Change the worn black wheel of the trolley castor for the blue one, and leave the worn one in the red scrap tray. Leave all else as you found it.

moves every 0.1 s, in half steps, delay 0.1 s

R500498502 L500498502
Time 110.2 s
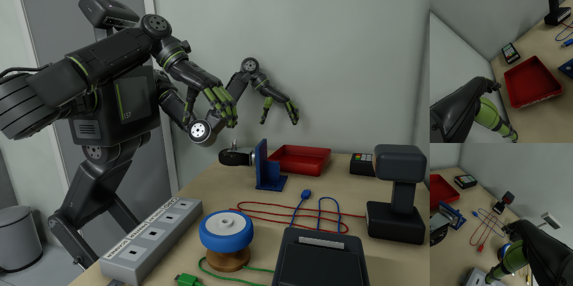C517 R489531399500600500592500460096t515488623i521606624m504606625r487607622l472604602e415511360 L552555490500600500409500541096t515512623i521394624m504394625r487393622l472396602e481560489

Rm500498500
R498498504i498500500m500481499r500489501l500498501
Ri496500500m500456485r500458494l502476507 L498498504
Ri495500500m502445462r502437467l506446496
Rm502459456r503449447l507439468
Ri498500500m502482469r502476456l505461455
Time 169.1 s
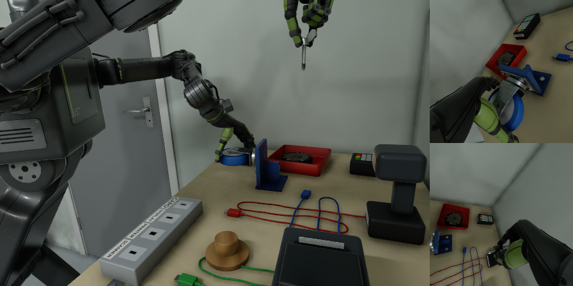C517 R542493393500600500591500541004t515533624i516559626m507545562r490543556l478542551e474477332 L508568442499600501417500445096t515520619i521387620m504387622r487387618l472389597e469499500

L498496500
L496486500
L498472502
L500452502
R496498502 L504434504500502498500e493460509
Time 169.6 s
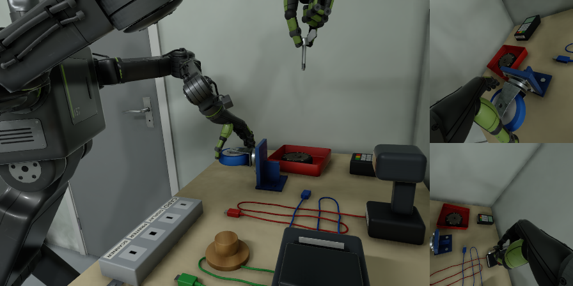C517 R542493393500600500591500541004t515533624i516559626m507545562r490543556l478542551e474477332 L508564442499600501417500445096t515519619i521387620m504387622r487387618l472389598e468498500

R489506509500498500500 L515426513500510500500
R482520520500496500500 L530426523500518500500
R470540539500494500500 L547434535500524500500
R458558556500492500500 L560438546500530500500
R454566564500490500500 L565440551498534500500
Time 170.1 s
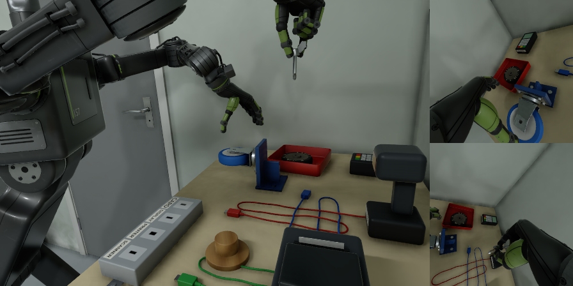C517 R538499399500600500590500544004t515533624i516559626m507545562r490543556l478542551e474479332 L516546448499600501410500457096t515519619i521387620m504387622r487387618l472389598e464488507

R449570565500488500500 L567442551498536498500e472484537
R447572567502488500500 L567442551498536498500e477484528
R447572565500488500500 L566442549498536498500
R449572565500488500500 L564442546498534498500
R449570567502488500500t501513496i502486495 L558448542500530498500
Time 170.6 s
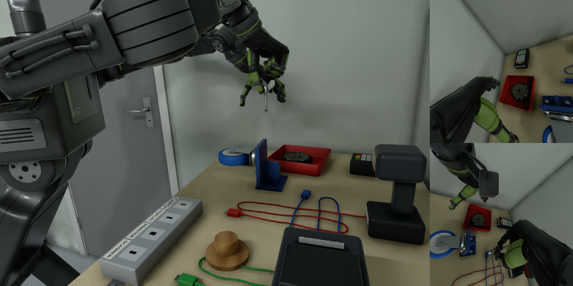C517 R525519417500600499585500553004t515533624i516559626m507545562r490543556l478542551e477487334 L535530461500600500401500489096t515519619i521387620m504387622r487386618l472389598e457484516

R449570565500490500500 L541462532500522498500
R450568561500490500500 L524476518500516498500
R455558554500492500500 L509488507
R461548548502492500500
R468536539
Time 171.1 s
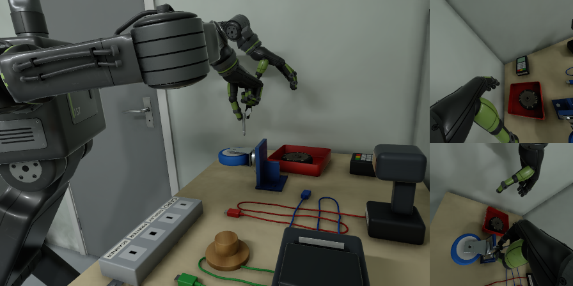C517 R512537434500600499580501560004t515533624i516559626m507545562r490543556l478542551e480495343 L543523468501600499400501504096t515519619i521387620m504387622r487386618l472389598e457484516

R473526530
R478518524
R482514522
R487510515
R489506507
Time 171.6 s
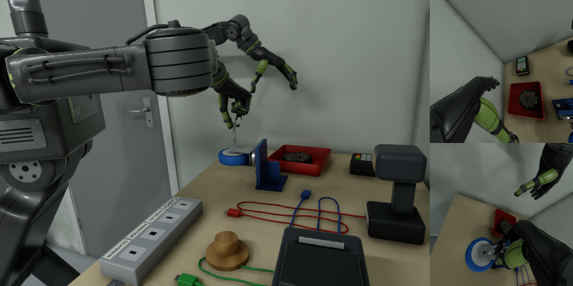C517 R507544442500600500579500562004t515533624i516559626m507545562r490543556l478542551e482499349 L543524468501600499400501504096t515519619i521387620m504387622r487386618l472389598e457484516

R494502501
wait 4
R498496496
hold
L496496496
hold
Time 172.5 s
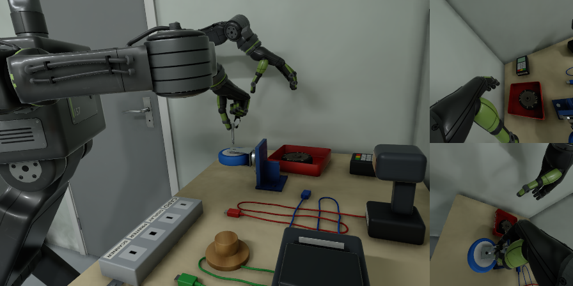C517 R506544442500600500579500561004t515533624i516559626m507545562r490543556l478542551e482500350 L543524468501600500400501504096t515519619i521387620m504387622r487386618l472389598e457484516

hold
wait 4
R498500498
R498502498500500498500
R498506498
R498508498502500498500
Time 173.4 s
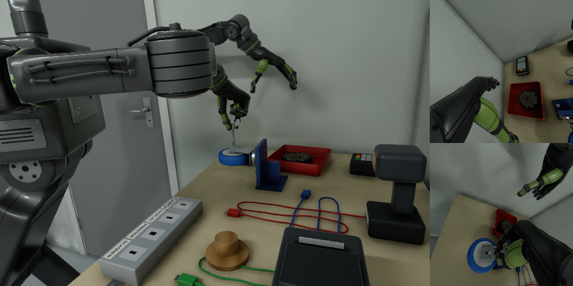C517 R506545442500600500579500561004t515533624i516559626m507545562r490543556l478542551e482500350 L543523468501600500400501504096t515519619i521387620m504387622r487386618l472389598e457484516

R498512498
R498514498 L498498498
R500518498
R498522498
R498528498
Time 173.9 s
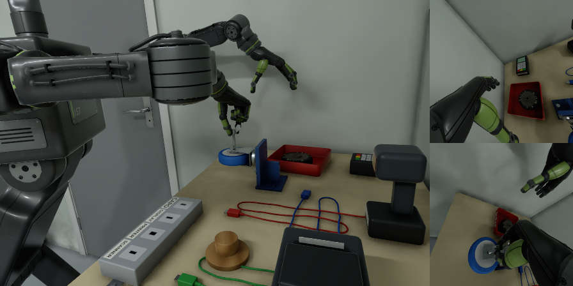C517 R507550442501600501579499561004t515533624i516559626m507545562r490543556l478542551e482502350 L543523468501600500400501504096t515519619i521387620m504387622r487386618l472389598e457484516

R498532498
R498532498
R498530498
R498524498
R498514498
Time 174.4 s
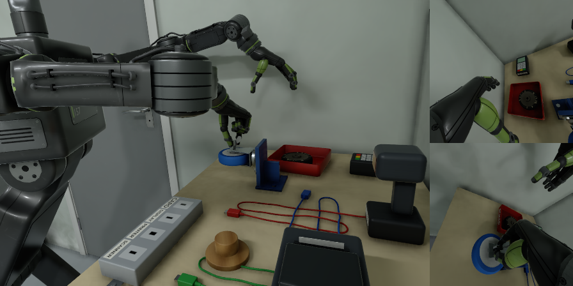C517 R506558442501600501579499561004t515533624i516559626m507545562r490543556l478542551e481507350 L543524468501600500400501504096t515519619i521387620m504387622r487386618l472389598e457484516

R498506498
R498500498
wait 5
R498498498t500507498i501493498
R498496498t499500500i500499500
Rt500498500i500502500
R498496498t500496500i499504500
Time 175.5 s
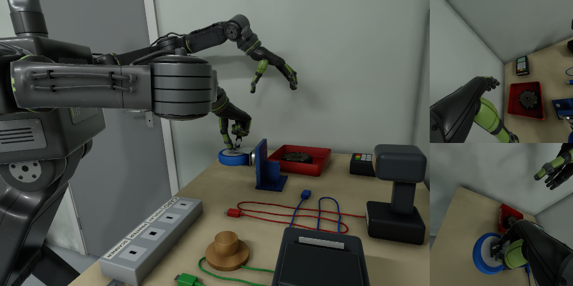C517 R506559442501600501579499561006t515531624i516559626m507545562r490543556l478542551e481508350 L543524468501600500400501504096t515519619i521387620m504387622r487386618l472389598e457484516

R498494496t500490500i499512500m500500502r500499502l500499501
R496494496t500482500i499520500m500497504r500496504l501498505
R496494496t500487500i500516500m500500506r500499505l500499503
R495492493t500493500m499500506r500499503l501499505
R495492491m499500506r500501504l501499504
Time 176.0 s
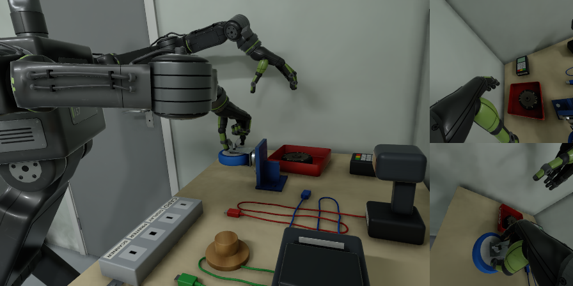C517 R506559442501600501579499561031t515515624i515579626m507544567r490541560l478540555e481508350 L543523468501600500400501504096t515519619i521387620m504387622r487386618l472389598e457484516

R495492491m500500505
R497492494m500500504r500501503l500499502
R497492494r500500502l500500502
R495492493l500500501
R495492493498500502500r500499501
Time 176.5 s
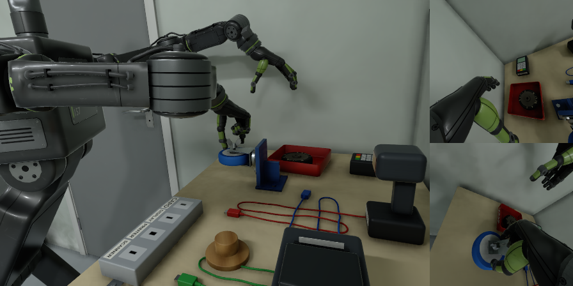C517 R506557440501600501579499561032t515514624i515580626m506544574r490541564l478539559e481507348 L543523468501600500400501504096t515519619i521387620m504387622r487386618l472389598e457484516

R495492491r500499501
R497492494
R497494494
R497494492
R495496473500498500500e495510473
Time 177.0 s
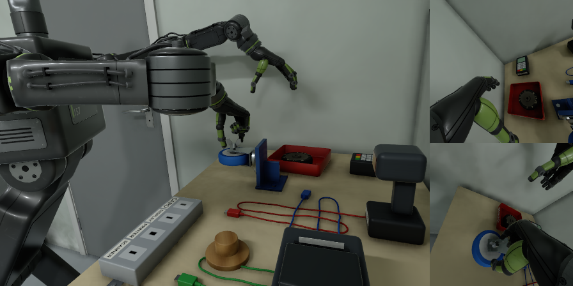C517 R505556439500600500579500561032t515514624i515580626m506544574r490540566l479539559e481506347 L543524468501600500400501504096t515519619i521387620m504387622r487386618l472389598e457484516

R490498455500496500500e492508459
R474500455500496500500i500499500
R457500470500496500500
R450496501500494500500i500496499 L496494498500500500500
R453498528500494500500i500495499 L496498500
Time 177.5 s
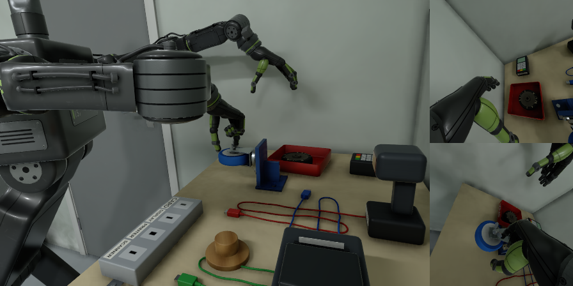C517 R499556431500600500577500564034t515514624i515582626m506544574r490540566l479539559e479507339 L543523467501600500400501504096t515519619i521387620m504387622r487386618l472389598e457484516

R473498546
R499500550500496500500i501497500
R526500541500494500500
R546500521500494500500i501502501
R551498493500496500500i500504501
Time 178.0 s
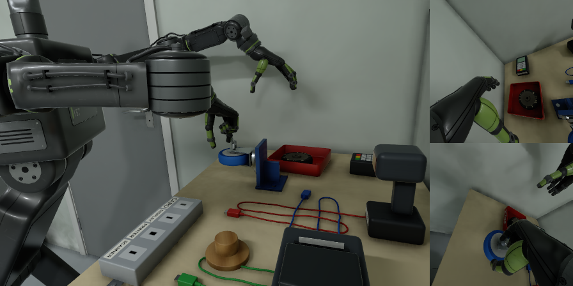C517 R498556441500600500574500567030t515514624i515574625m506544574r490540566l479539559e481507348 L543523468500600499400501504096t515519619i521387620m504387622r487386618l472389598e457484516

R543498468500496500500i500505501
R521498448500496500500i499505500
R496498441500496500500
R470498455
R452498477500496500500
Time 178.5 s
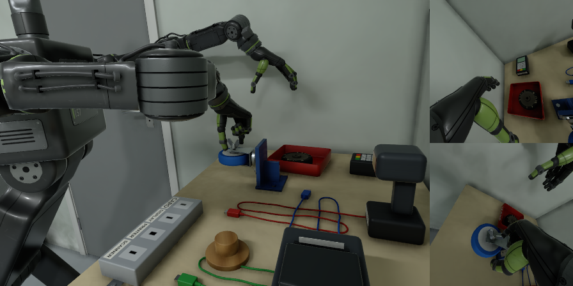C517 R503556431500600500571500570034t515514624i515583625m506544574r490540566l479539559e479506338 L543524467500600500400500504096t515519619i521387620m504387622r487386618l472389598e457484516

R449498505500496500500i500496500
R457498530500496500500
R477500546500494500500i501495500
R501500550500494500500i502496500
R528500539500494500500
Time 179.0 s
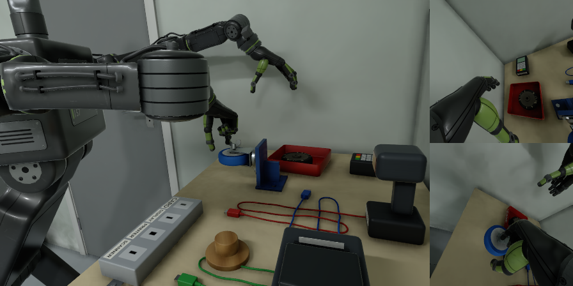C517 R496556437500600500569500573031t515514624i514577625m506544574r490540566l479539559e480507342 L543523467500600500400500504096t515519619i521387620m504387622r487386618l472389598e457484516

R546498519
R549498489500496500500i500504500
R540498464500496500500
R517498447500496500500i499505501
R494498443500496500500
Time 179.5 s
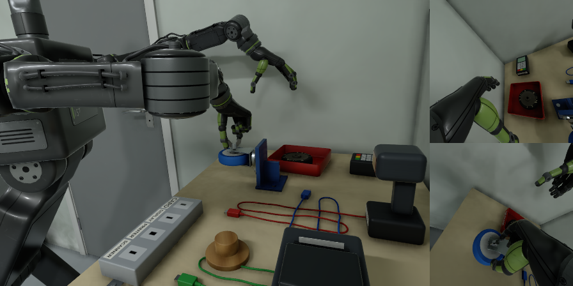C517 R506556437500600499565501576032t515514624i516580625m506544574r490540566l479539559e480506344 L543524468500600499400500504096t515519619i521387620m504387622r487386618l472389598e457485516

R468498457500496498500
R450498479500496498500i499497500
R449500511500496500500i499495499
R458500534500496502500
R481498548500494502500i501495499
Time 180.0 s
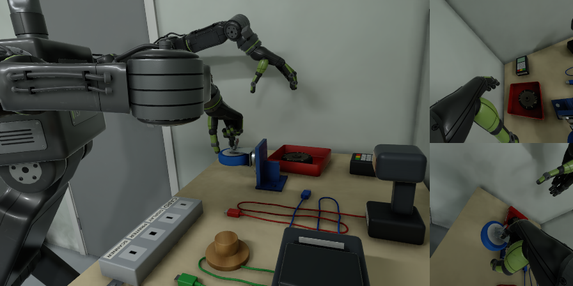C517 R497556432501600500563500578033t515514624i513581625m506544574r490540566l479539559e479506336 L543523467500600500400500504096t515519619i521387620m504387622r487386618l472389598e457484516

R507498551500494500500i502498500
R533500537500494500500
R547500515i501503501
R548498485500496500500i500504501
R538498460i500504500
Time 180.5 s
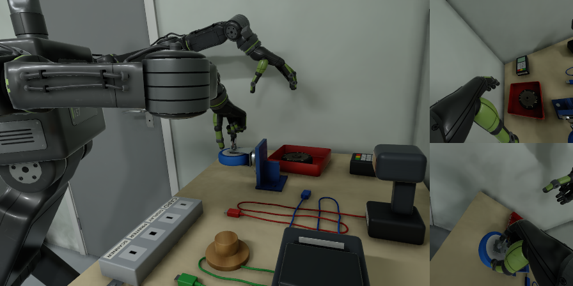C517 R503557441500600499559501581031t515514624i516576625m506544574r490540566l479539559e481507345 L543524468500600499400500504096t515519619i521387620m504387622r487386618l472389598e457484516

R515498445500496498500i499504500
R489498445502496500500
R464498460500496500500i499499500
R449498483500496500500i499497500
R450498513500496500500i500496500
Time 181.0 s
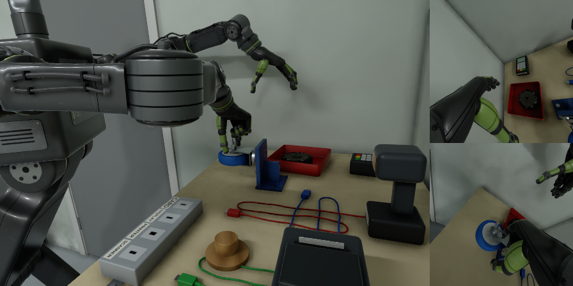C517 R502557430500600500556500583034t515514624i515583625m506544574r490540566l479539559e478507335 L543524467500600500400500504096t515519619i521387620m504387622r487386618l472389598e457484516

R458500534500496500500i500495500
R475500530i501496500
R489500513
Ri501500500
Ri501501500
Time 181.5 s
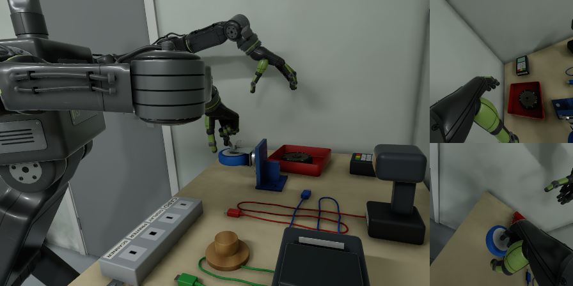C517 R496557434500600500554500584031t515514624i514577625m506544574r490540566l479539559e479507338 L543523468500600499400500504096t515519619i521387620m504387622r487386618l472389598e457484516

R500498502500498500500i501501500
R508498521i501502500
R520498538500496500500
R537500532500494500500i500504500
R549500509500496500500i500505500
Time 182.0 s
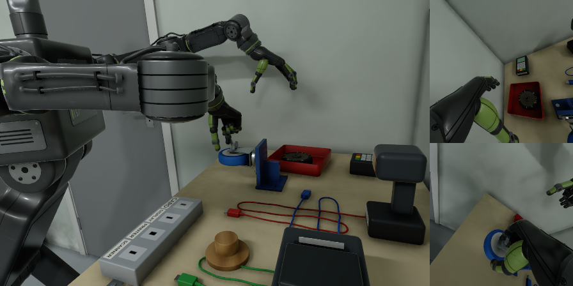C517 R499557439500600500552500585030t515514624i516576625m506544574r490540566l479539559e480507342 L543523467500600500400500504096t515519619i521387620m504387622r487386618l472389598e457484516

R546498480500496500500
R532498457500496500500i499504500
R509498445500496500500
R483498446500496500500
R461498466i499498501
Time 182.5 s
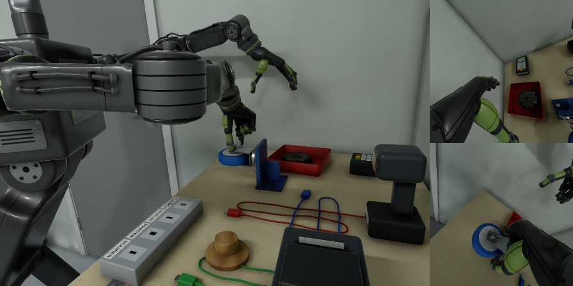C517 R507557432500600500548500588034t515514624i515584625m506544574r490540566l479539559e479507338 L543524468500600499400500504096t515519619i521387620m504387622r487386618l472389598e457484516

R449498489500496500500i499496501
R450498517500494500500i500494500
R464500539i501493500
R489500551500496500500i502495500
R513500550500494500500
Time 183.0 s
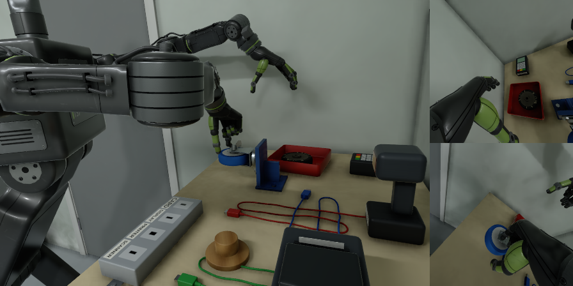C517 R497557434500600500546500589031t515514624i514577625m506544574r490540566l479539559e478507336 L543523467500600500400500504096t515519619i521387620m504387622r487386618l472389598e457484516

R537500530500494500500i501502500
R548498507500496500500
R539498488500498500500i500505500
R522498480i499505500
R510500481i499504500
